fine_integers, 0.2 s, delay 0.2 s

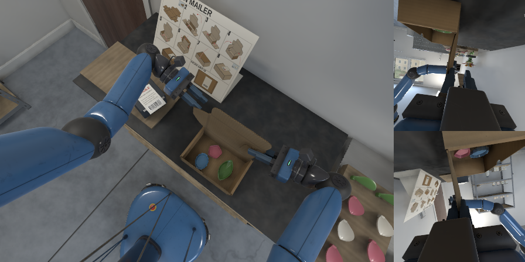R 538 -59 175, -9 94 -34, -99 -10 -2, 8. L 558 171 181, 3 -94 -34, 100 3 2, 24. Base. Camera 310 27 726, 28 16 -95, 62 -78 5
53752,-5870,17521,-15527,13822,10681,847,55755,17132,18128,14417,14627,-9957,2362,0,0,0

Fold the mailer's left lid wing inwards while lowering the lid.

53715,-5915,17190,-15494,13884,10692,0,55839,17056,17202,14437,14697,-9898,2362,-9,-18,-3
